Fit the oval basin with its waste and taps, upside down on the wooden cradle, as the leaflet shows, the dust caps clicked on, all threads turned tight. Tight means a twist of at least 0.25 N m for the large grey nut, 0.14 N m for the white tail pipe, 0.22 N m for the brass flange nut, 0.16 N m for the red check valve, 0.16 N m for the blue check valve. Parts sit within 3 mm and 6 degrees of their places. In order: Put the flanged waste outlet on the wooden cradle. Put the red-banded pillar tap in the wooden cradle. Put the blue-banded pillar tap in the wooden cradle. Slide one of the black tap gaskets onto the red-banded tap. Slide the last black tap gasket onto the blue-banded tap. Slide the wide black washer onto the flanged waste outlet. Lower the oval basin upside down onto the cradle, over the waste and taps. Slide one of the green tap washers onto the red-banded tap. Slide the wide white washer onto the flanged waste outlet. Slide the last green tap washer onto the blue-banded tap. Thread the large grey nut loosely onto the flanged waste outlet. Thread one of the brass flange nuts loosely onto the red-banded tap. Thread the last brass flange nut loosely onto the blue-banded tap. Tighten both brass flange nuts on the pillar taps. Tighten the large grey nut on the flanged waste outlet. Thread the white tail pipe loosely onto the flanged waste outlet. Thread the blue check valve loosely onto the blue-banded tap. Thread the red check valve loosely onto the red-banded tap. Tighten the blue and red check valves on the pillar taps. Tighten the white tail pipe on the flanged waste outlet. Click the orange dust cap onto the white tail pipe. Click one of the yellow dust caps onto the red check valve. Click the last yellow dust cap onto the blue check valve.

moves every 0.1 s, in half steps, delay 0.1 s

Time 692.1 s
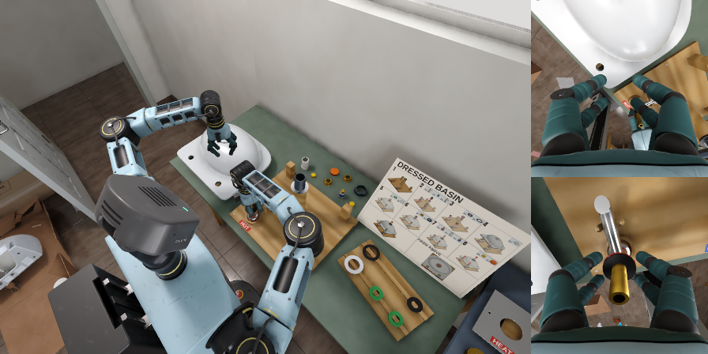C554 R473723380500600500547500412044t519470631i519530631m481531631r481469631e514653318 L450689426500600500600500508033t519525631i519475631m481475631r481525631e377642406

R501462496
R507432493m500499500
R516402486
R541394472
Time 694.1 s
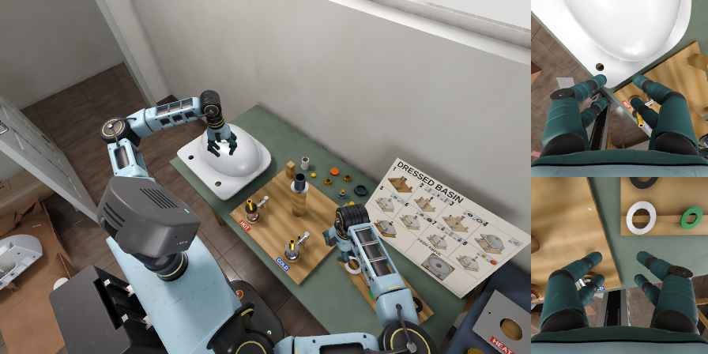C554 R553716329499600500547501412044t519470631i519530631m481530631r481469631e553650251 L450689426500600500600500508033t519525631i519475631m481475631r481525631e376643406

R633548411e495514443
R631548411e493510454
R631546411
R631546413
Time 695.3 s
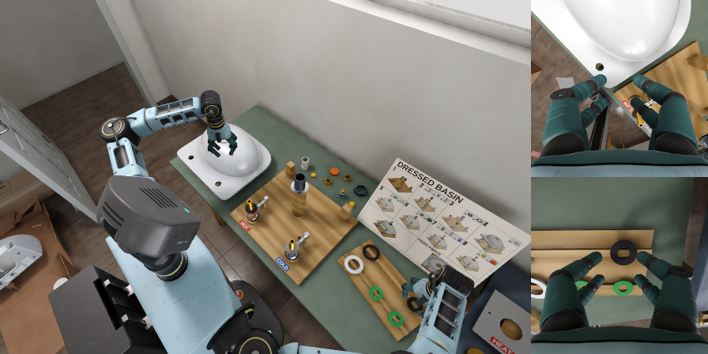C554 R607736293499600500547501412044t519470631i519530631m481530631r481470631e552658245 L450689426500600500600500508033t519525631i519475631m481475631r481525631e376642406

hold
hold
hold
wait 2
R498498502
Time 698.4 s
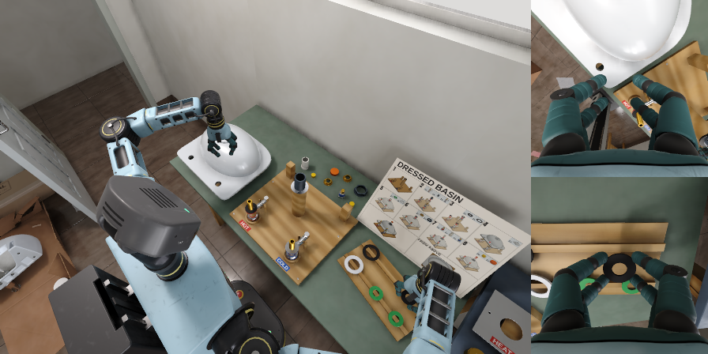C554 R596734299501600500547500412030t519477631i519524631m481523631r481477631e551655240 L450689426500600500600500508033t519525631i519475631m481475631r481525631e376642406

R363442562
R361442564
R361442564
R361442564
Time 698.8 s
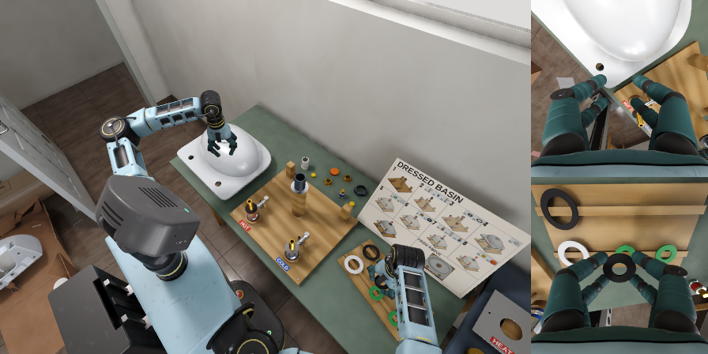C554 R574724310501600500547500412030t519477631i519523631m481523631r481477631e551651239 L450689426500600500600500508033t519525631i519475631m481475631r481525631e376642406

R361442562e508478542
R361444562e509472550
R361444562
R361444562
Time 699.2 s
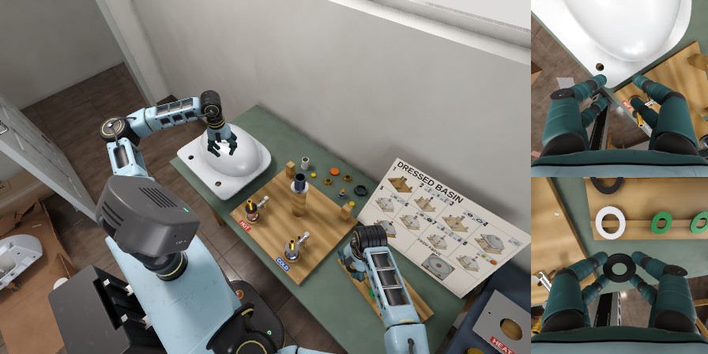C554 R551715321501600500547500412030t519477631i519523631m481523631r481477631e552648246 L450689426500600500600500508033t519525631i519475631m481475631r481525631e377642406

R361444562
R361448562
R363458560
R374480554
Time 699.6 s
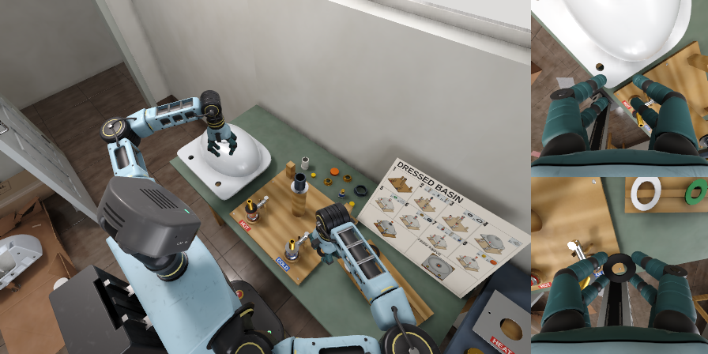C554 R528706332501600500547499412030t519477631i519523631m481523631r481477631e552643262 L450689426500600500600500508033t519525631i519475631m481475631r481525631e377643406

R394502546
R426518531
R455526517
R479522507
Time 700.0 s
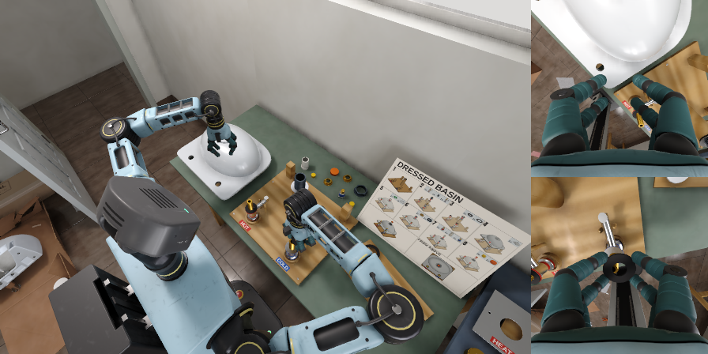C554 R512706339501600499547499412030t519477631i519523631m481523631r481477631e550644274 L450689427500600500600500508033t519525631i519475631m481475631r481525631e377643406

R490514500
R496506499
R498502500502500500500
hold
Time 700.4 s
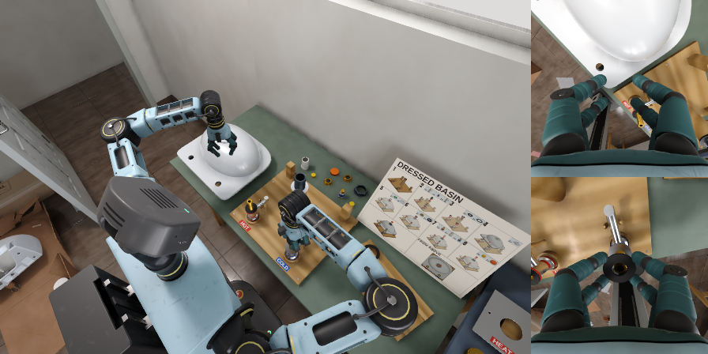C554 R510708340500600500547500412030t519477631i519523631m481523631r481477631e550644275 L450689426500600500600500508033t519525631i519475631m481475631r481525631e377643406

R498500498
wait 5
R501500496
R503500494
hold
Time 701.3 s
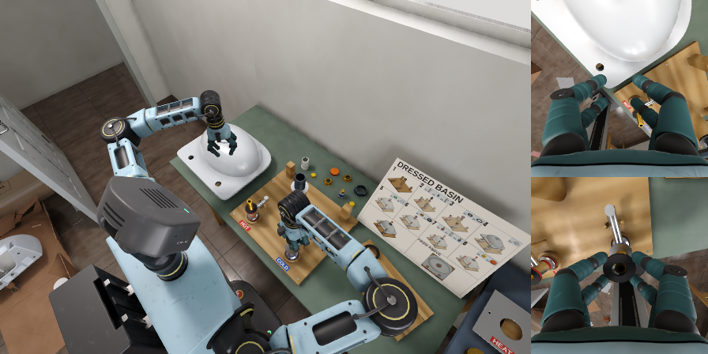C554 R510709340500600500547500412030t519477631i519523631m481523631r481477631e550645275 L450689426500600500600500508033t519525631i519475631m481475631r481525631e377643406

hold
hold
hold
R499502496495500509500
R499506494489500519500
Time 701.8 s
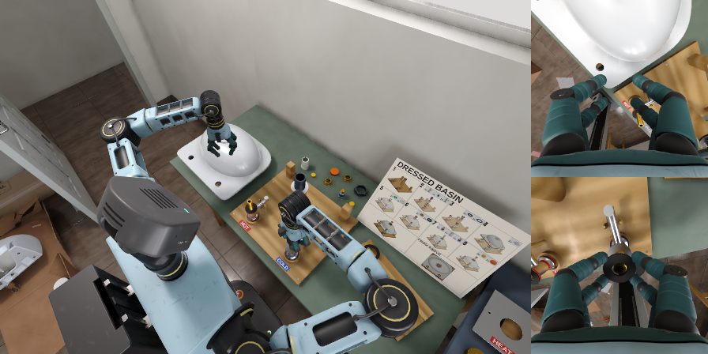C554 R510709340500600500547500412030t519477631i519523631m481523631r481477631e550645275 L450689426500600500600500508033t519525631i519475631m481475631r481525631e377643406

R499510494488500523500
R499510496491500519500
R497508495494500511500
R495506495
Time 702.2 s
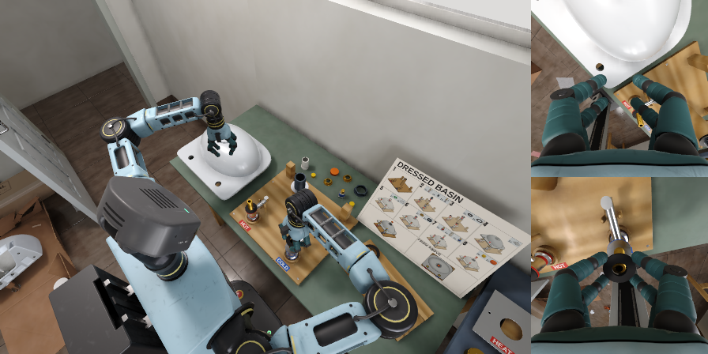C554 R510710339488599494547500412030t519477631i519523631m481523631r481477631e550648274 L450689426500600500600500508033t519525631i519475631m481475631r481525631e377643406

R495508495500502498500
R497510495505502495500e500496500
R499516496508500489500e500490500
R499522496509500483500e499494504
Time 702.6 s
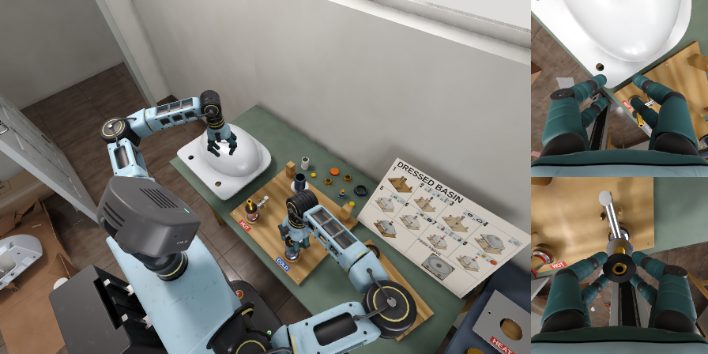C554 R509712339489599494546500411030t519477631i519524631m481523631r481477631e550647274 L450689427500600500600500508033t519525631i519475631m481475631r481525631e376642406

R499534496509500483500e499504506
R498544498508500487500e499514506
R498550498505500491500e499518508
R498546498e499520508
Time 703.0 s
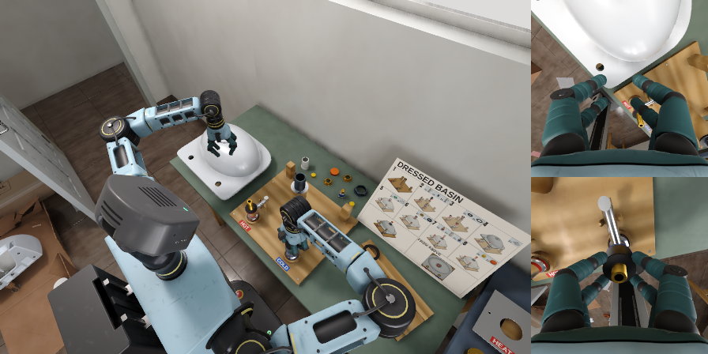C554 R509718339498600499547500411030t519477631i519524631m481523631r481477631e550649276 L450689426500600500600500508033t519525631i519475631m481475631r481525631e376642406

R499532496503500496500e499514504
Re500508500
hold
hold
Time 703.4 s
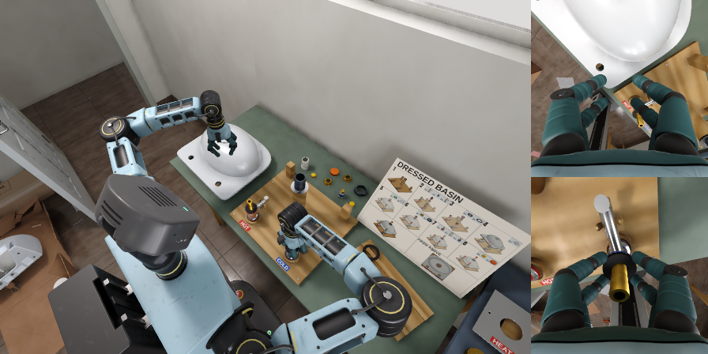C554 R509723339500600500546500411030t519477631i519524631m481523631r481477631e550651276 L450689426500600500600500508033t519525631i519475631m481475631r481525631e376642406

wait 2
Rt500501500i500498499m500497499r500502499
Rt500501500i500501500m500501500r500501500
Rt500498500i500502500m500502500r500498500
Rt500496500i500504500m500504500r500496500
Rt500493500i500506500m500506500r500494500
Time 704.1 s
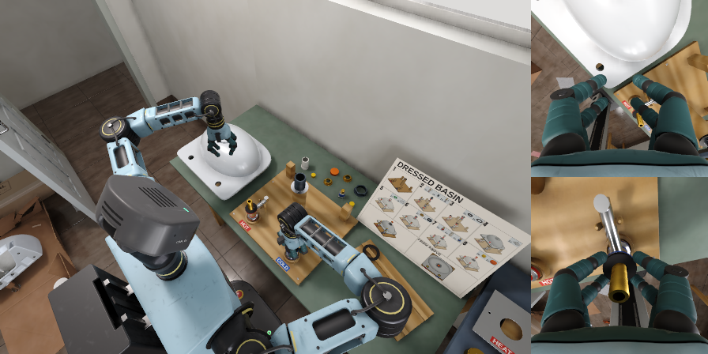C554 R509723339500600500547500411034t519476631i519526631m481525631r481475631e550651276 L450689426500600500600500508033t519525631i519475631m481475631r481525631e376642406

Rt500494500i500505500
Rt500497500i500502500
hold
R500486498
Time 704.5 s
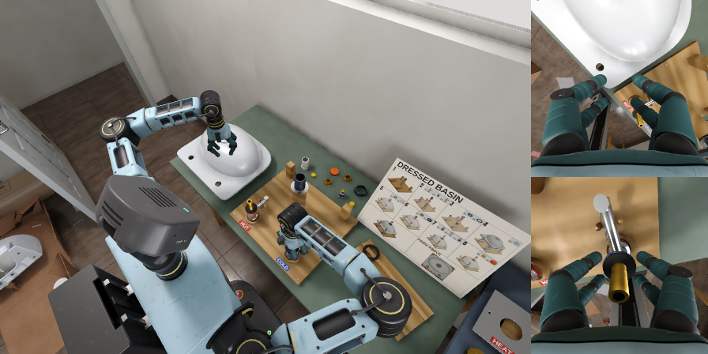C554 R509723339500600500547500411044t519470631i519530631m481530631r481470631e550651276 L450689426500600500600500508033t519525631i519475631m481475631r481525631e376642406

R500464498
R500432498
R500402498
R501388496
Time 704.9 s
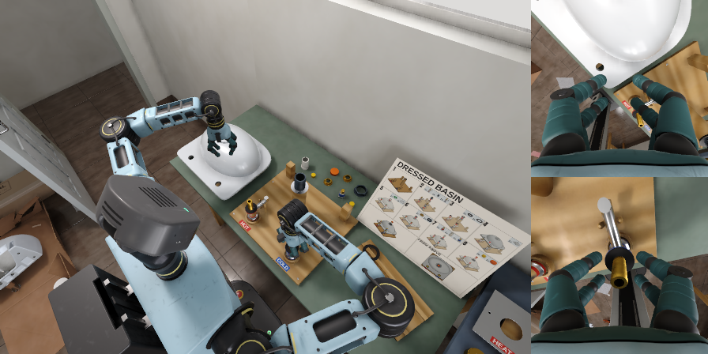C554 R509714339500600501546500411044t519470631i519530631m481530631r481470631e550647275 L450689426500600500600500508033t519525631i519475631m481475631r481525631e376642406

R500388498
R498412498
R498446498
hold
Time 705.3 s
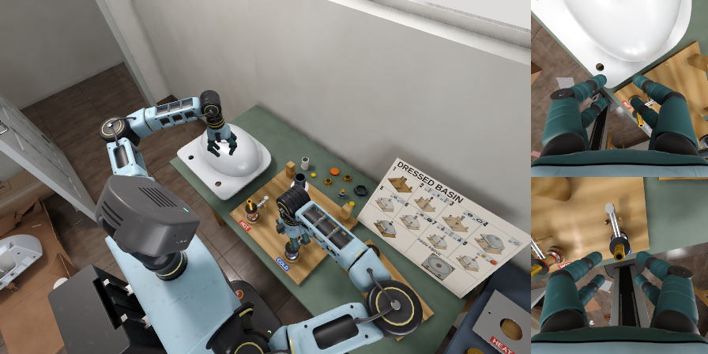C554 R509699339500600501547501412044t519470631i519530631m481530631r481470631e550640273 L450689426500600500600500508033t519525631i519475631m481475631r481525631e376642406

hold
hold
hold
B501502500
B503509500
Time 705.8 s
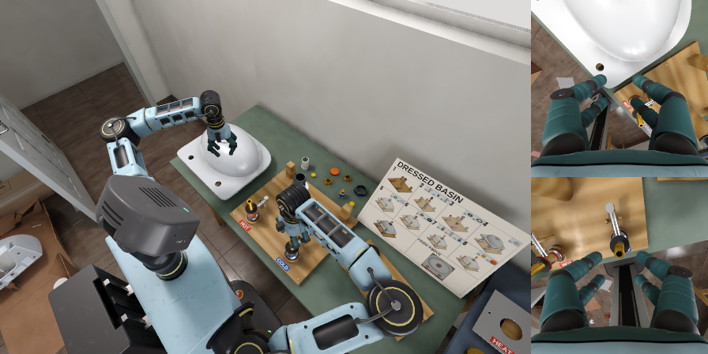C554 R509698339500600500547500412044t519470631i519530631m481530631r481470631e550640274 L450689426500600500600500508033t519525631i519475631m481475631r481525631e376642406

B505519500
B508529500
B511538500
B514546500
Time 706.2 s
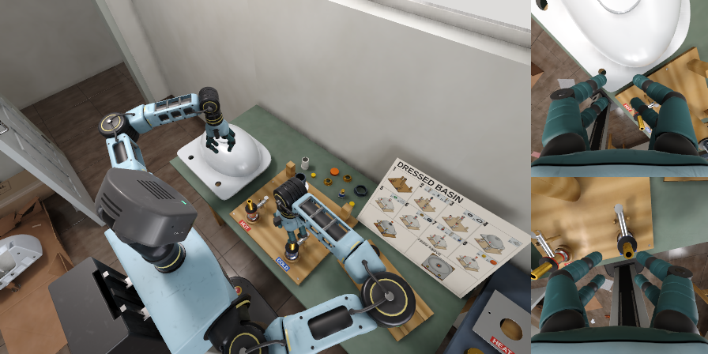C554 R506698347500600501547501411044t519470631i519530631m481530631r481470631e545640285 L446689435500600500600500508033t519525631i519475631m481475631r481525631e371642417

B515553500
B516557500
B517560500
R498498498 B518561500
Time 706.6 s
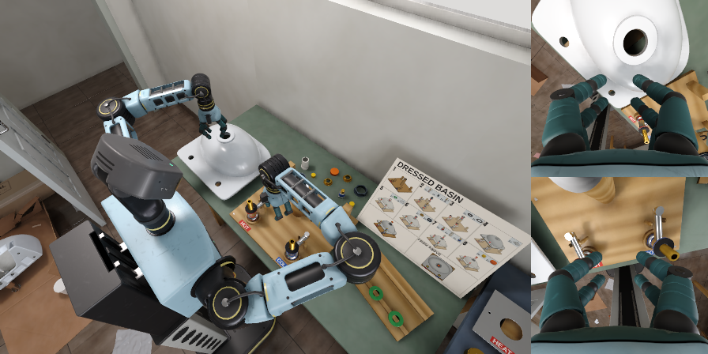C554 R495698370500600500547500411044t519470631i519530631m481530631r481470631e534640308 L436689457500600500600500508033t519525631i519475631m481475631r481525631e361642440

B518561500
B517558500
B515554500
B514548500
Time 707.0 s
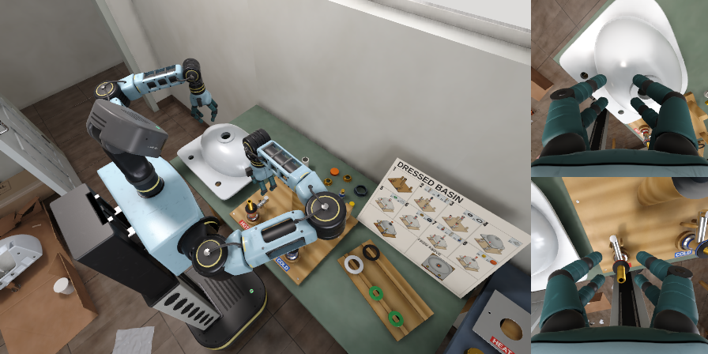C554 R484698395500600500547500411044t519470631i519530631m481530631r481470631e523640331 L425690482500600500600500508033t519525631i519475631m481475631r481525631e350642464

B512542500
B509533500
B507524500
B504514500
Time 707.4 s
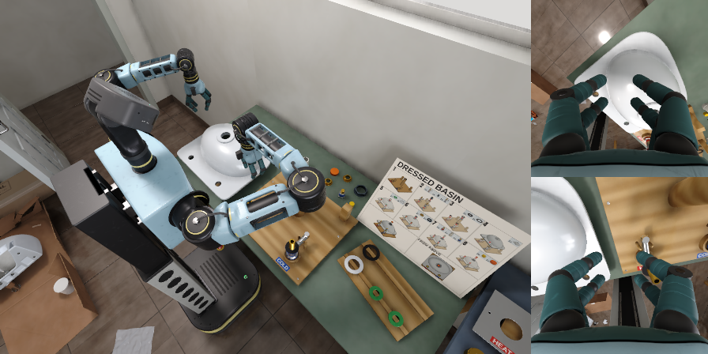C554 R477698410500600500547500411044t519470631i519530631m481530631r481470631e517640345 L417690498500600500600500508033t519525631i519475631m481475631r481525631e344642478

hold
hold
hold
hold
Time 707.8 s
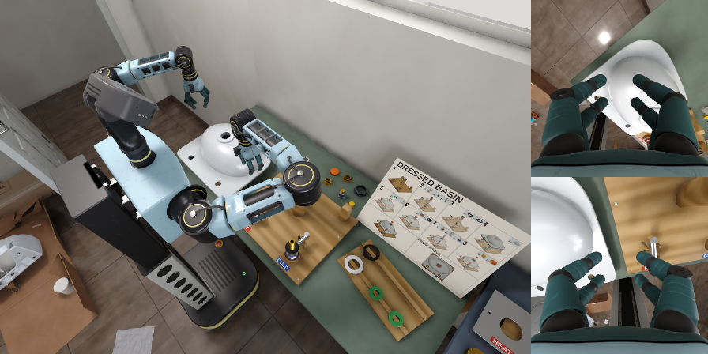C554 R476698412500600500547500411044t519470631i519530631m481530631r481470631e516640346 L416689499500600500600500508033t519525631i519475631m481475631r481525631e343642479

hold
hold
hold
hold
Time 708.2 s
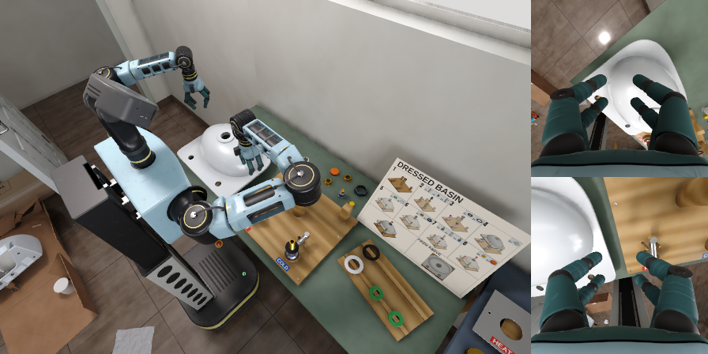C554 R476698412500600500547500412044t519470631i519530631m481530631r481470631e516640347 L416689500500600500600500508033t519525631i519475631m481475631r481525631e343642479

hold
hold
hold
R516484486
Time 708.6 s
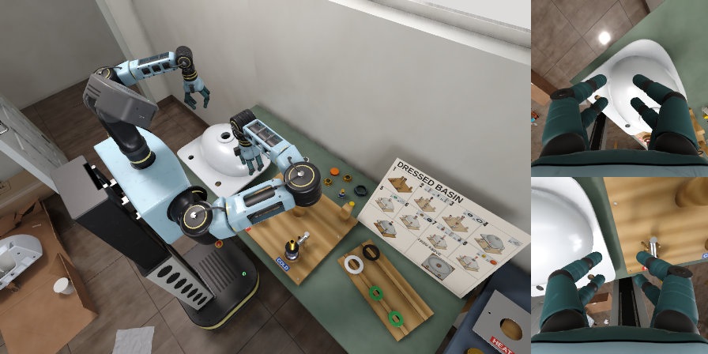C554 R476698412500600500547500411044t519470631i519530631m481530631r481470631e516640347 L416689500500600500600500508033t519525631i519475631m481475631r481525631e343642479

R537468471t500494500i500506500m500506500r500494500
R564446453t500492500i500508500m500508500r500492500
R584430440
R598416430
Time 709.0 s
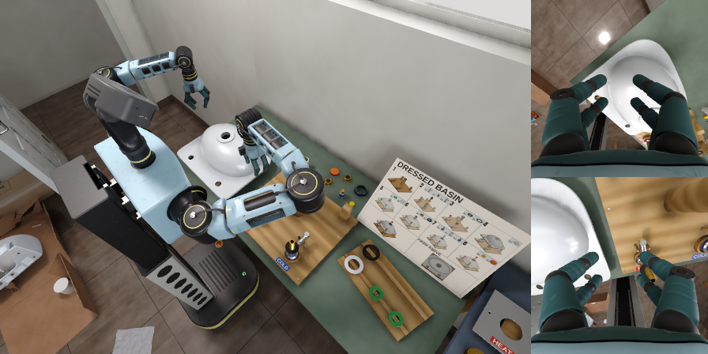C554 R484690406500600501547501411057t519463631i519536631m481536631r481464631e518638337 L416689500500600500600500508033t519525631i519475631m481475631r481525631e343642479

R609410424
R620424415
R629444410
R636468403e485512401
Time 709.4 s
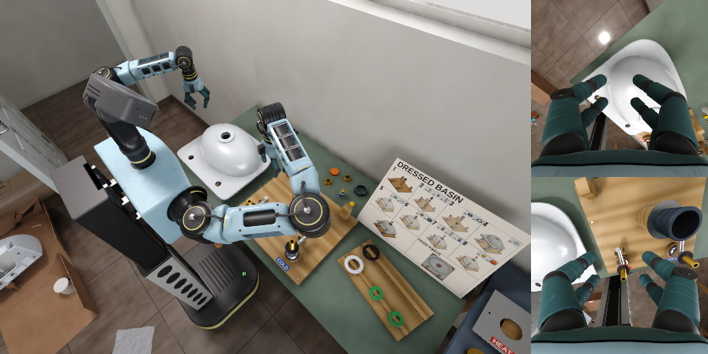C554 R504678393499600501547501412059t519462631i519538631m481538631r481462631e517638318 L416689500500600500600500508033t519525631i519475631m481475631r481525631e343642479

R640484402
R643496400
R640506402
R632534407
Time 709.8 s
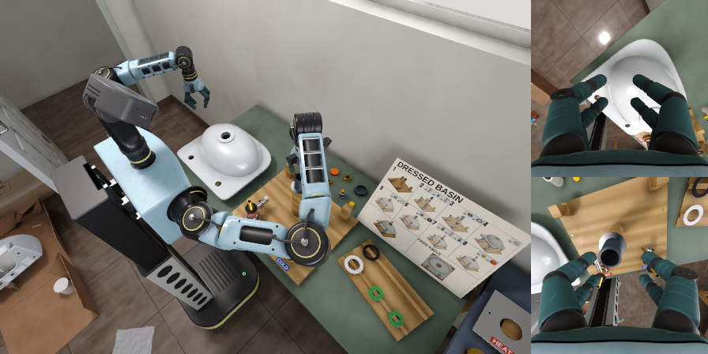C554 R527676377499600501547502412059t519462631i519538631m481538631r481462631e514641304 L416689499500600500600500508033t519525631i519475631m481475631r481525631e343642479

R622566414
R611596420
R605614423
R600620426
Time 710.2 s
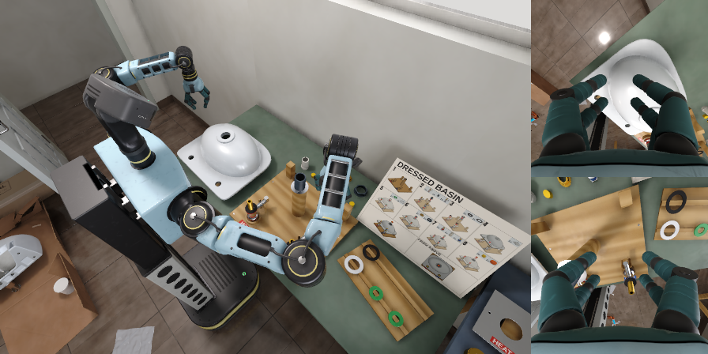C554 R546689364498600501546501411059t519462631i519538631m481538631r481462631e511647297 L416689499500600500600500508033t519525631i519475631m481475631r481525631e343642479

R600622428
R600624428
R598624430
R598624430e512522524
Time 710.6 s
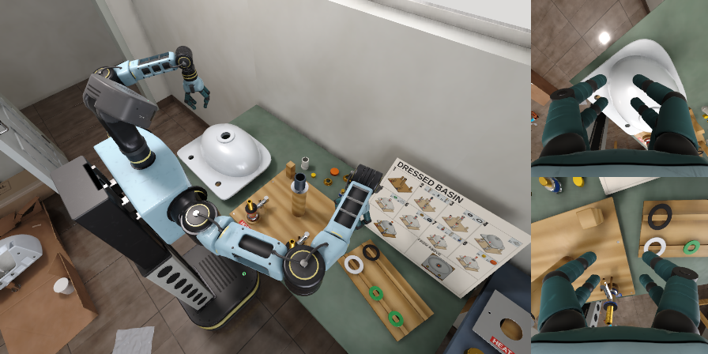C554 R563710353498600500547501411059t519462631i519538631m481538631r481462631e511651297 L416689499500600500600500508033t519525631i519475631m481475631r481525631e343642479

R595620432e518522539
R589610437
R577594443
R559572456
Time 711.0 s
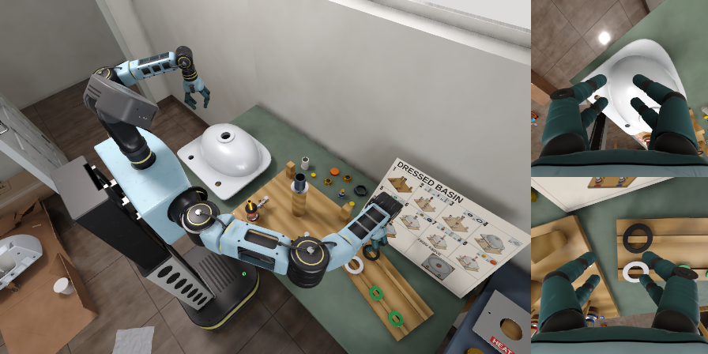C554 R578729342498600501546502411059t519462631i519538631m481538631r481462631e515655304 L417689499500600500600500508033t519525631i519475631m481475631r481525631e343642479

R539550470
R523528483
R511514492
hold
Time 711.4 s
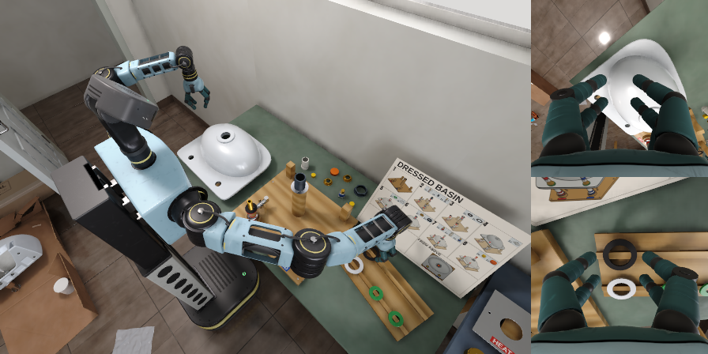C554 R584735338499600500546501411059t519462631i519538631m481538631r481462631e516659309 L417689499500600500600500508033t519525631i519475631m481475631r481525631e343642479

R500502498
hold
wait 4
R496498501
hold
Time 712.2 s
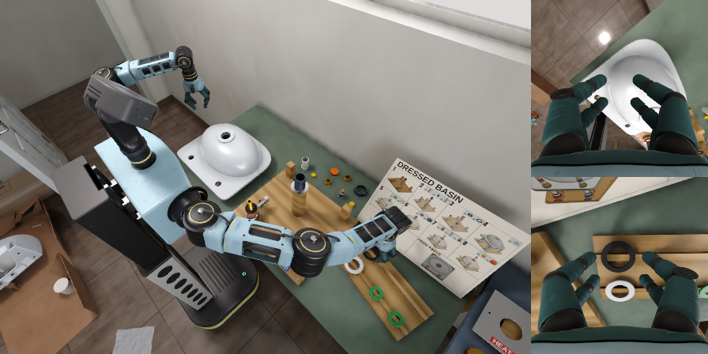C554 R584736338500600500547500411059t519462631i519538631m481538631r481462631e516659309 L416689499500600500600500508033t519525631i519475631m481475631r481525631e343642479

hold
R498498500
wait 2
R496514499
R496530501
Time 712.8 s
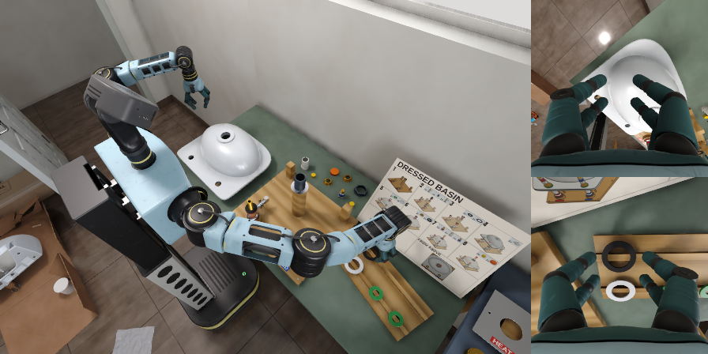C554 R584736338500600500547500411059t519462631i519538631m481538631r481462631e516659309 L416689499500600500600500508033t519525631i519475631m481475631r481525631e343642479

R496544501
R498548500
R498540500
R498528500t500506500i500494500m500494500r500506500
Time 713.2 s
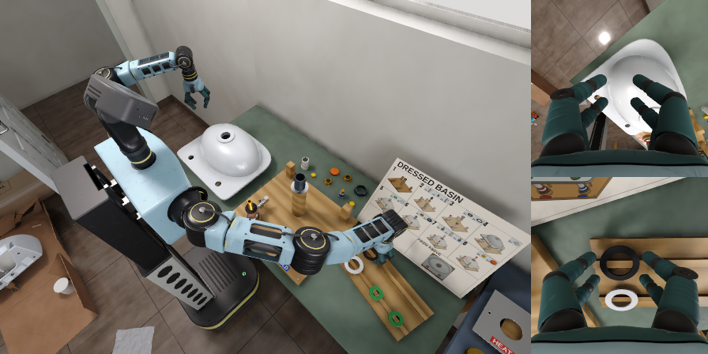C554 R584744339499600500546500411059t519462631i519538631m481538631r481462631e516662312 L417689499500600500600500508033t519525631i519475631m481475631r481525631e343642479

R498514500t500502500i500497500m500497500r500503500
Rt500502500i500497500m500497500r500503500
Rt500505500i500495500m500495500r500505500
hold
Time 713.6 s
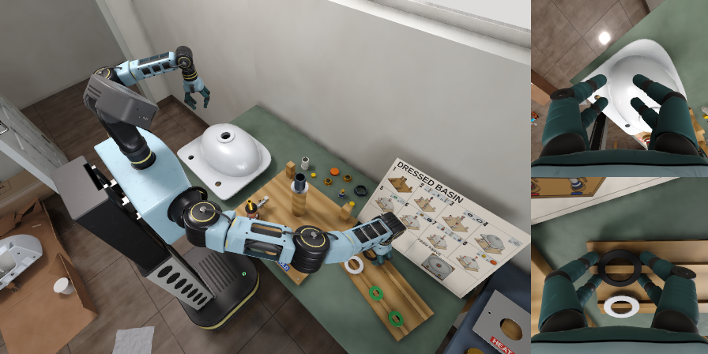C554 R584746339500600500546500411052t519466631i519534631m481534631r481466631e516663313 L416689499500600500600500508033t519525631i519475631m481475631r481525631e343642479

Rt500505500i500495500m500495500r500505500
Rt500504500i500495500m500499500r500500499
Rt500501500i500498500m500498500r500502500
Rt500501500i500497500m500497500r500503500
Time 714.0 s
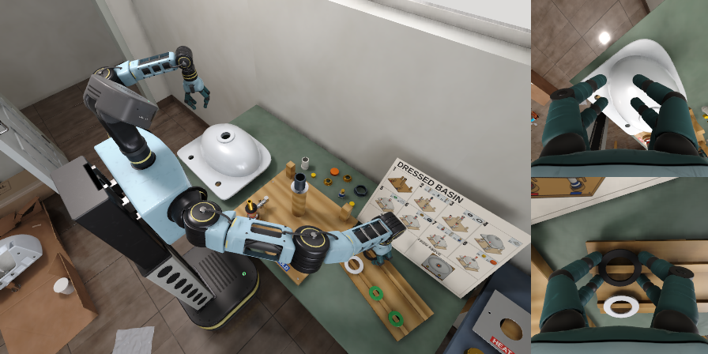C554 R584746339500600500546500411046t519470631i519532631m481533631r481468631e516663313 L416689499500600500600500508033t519525631i519475631m481475631r481525631e343642479

Rr500503500
hold
Rm500497499
Ri500498499
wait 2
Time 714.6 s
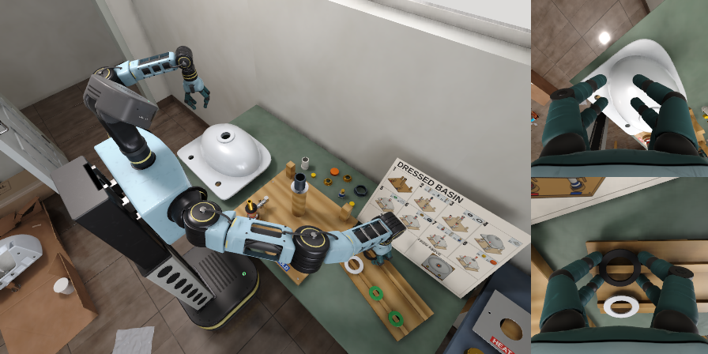C554 R584746339500600500546500411045t519470631i519531631m481532631r481469631e516663313 L416689499500600500600500508033t519525631i519475631m481475631r481525631e343642479

R496476501
R489452504
R473420518
R453402531i500499500
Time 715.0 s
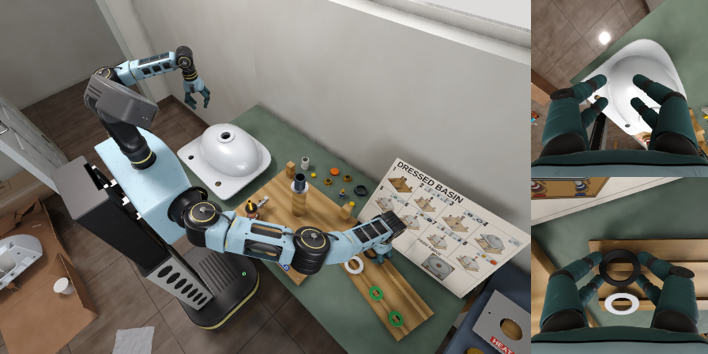C554 R583741339500600500547500411044t519470631i519531631m481531631r481469631e516660309 L417689499500600500600500508033t519525631i519475631m481475631r481525631e343642479

R432388548
R418382558
R411378565m500499500
R407378567
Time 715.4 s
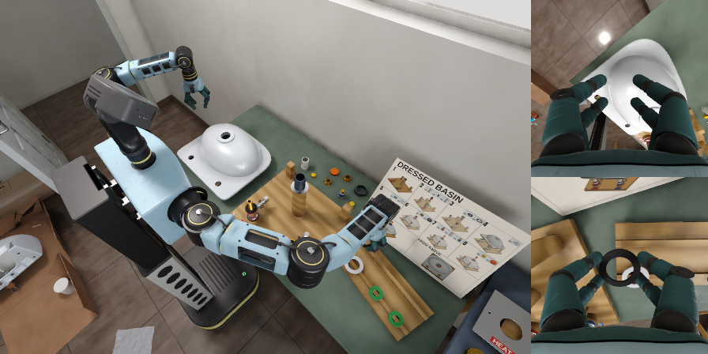C554 R572723347501600500547500412044t519470631i519531631m481531631r481469631e513653299 L416689499500600500600500508033t519525631i519475631m481475631r481525631e343642479

R407378567
R407378567
R407378567e503470509
R407378567e509466522
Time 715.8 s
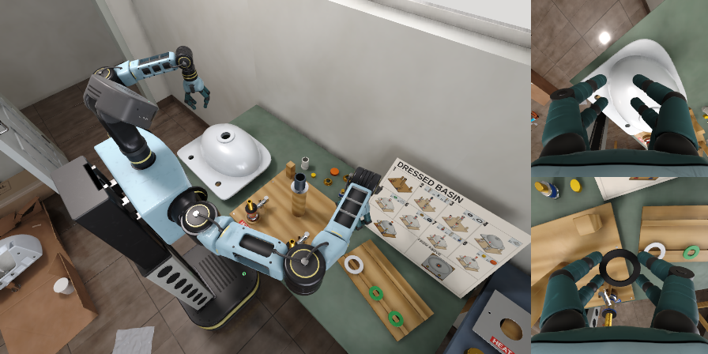C554 R557703359501600501547500411044t519470631i519531631m481531631r481469631e511649297 L416689499500600500600500508033t519525631i519475631m481475631r481525631e343642479

R407378567e510464526
R405382568
R398400573
R391426578
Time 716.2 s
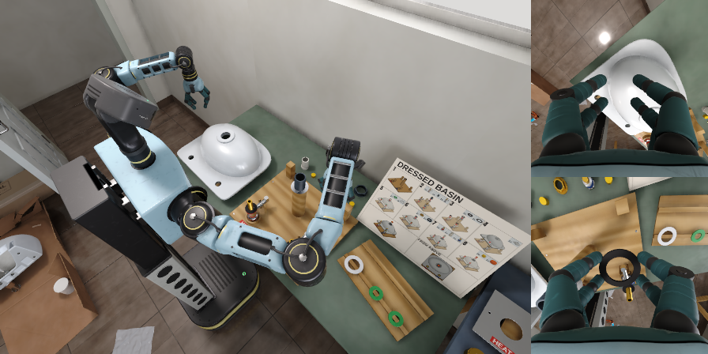C554 R542683370501600501546500411044t519470631i519531631m481531631r481469631e513643302 L416689499500600500600500508033t519525631i519475631m481475631r481525631e343642479

R393462577
R405492568500498502500
R430516548
R455526530
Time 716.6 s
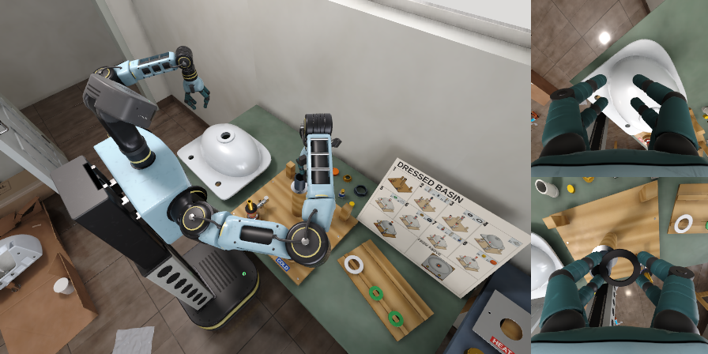C554 R525677383501600500547499412044t519470631i519531631m481531631r481469631e516640310 L416689500500600500600500508033t519525631i519475631m481475631r481525631e343642479

R478522515
R489516504
R496508501
hold
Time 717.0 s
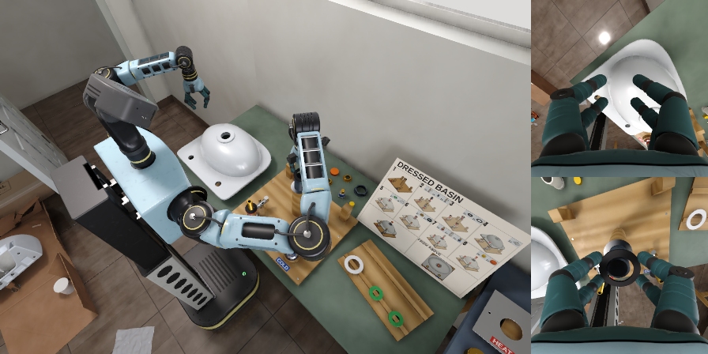C554 R521681386500600500547500412044t519470631i519531631m481531631r481469631e516641311 L416689499500600500600500508033t519525631i519475631m481475631r481525631e343642479

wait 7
R498500498
R499500496
hold
hold
hold
R489502494503500492500
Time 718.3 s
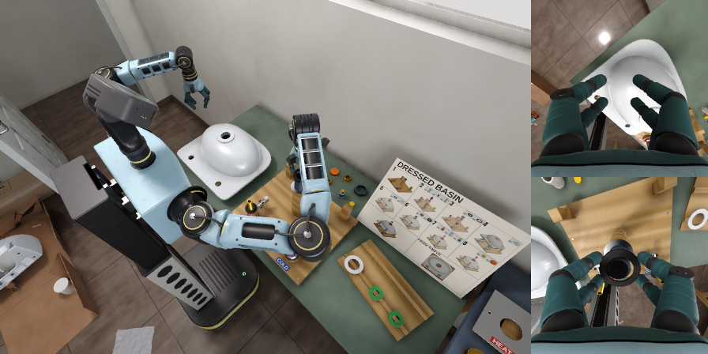C554 R521681386500600500547500412044t519470631i519531631m481531631r481469631e516641311 L416689500500600500600500508033t519525631i519475631m481475631r481525631e343642479

R481506493508500487500
R483508493508500485500e493500477
R491510495508500487500e494498485
R498508498
